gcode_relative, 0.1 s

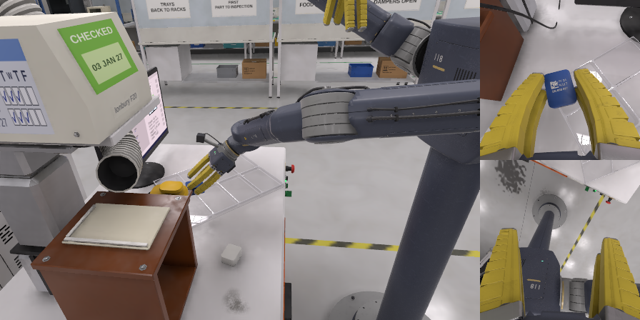R 345 -119 587, 0 0 -100, 0 -100 0, 110. L 776 -142 148, 76 0 -65, 0 -100 0, 42. Camera 707 668 691, -9 -86 -50, -99 13 -4

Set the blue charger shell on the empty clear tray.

T2 G91 G1 X4.0 Y-8.4 Z-18.0 A0.1 B0.0 C-1.1 S38.9
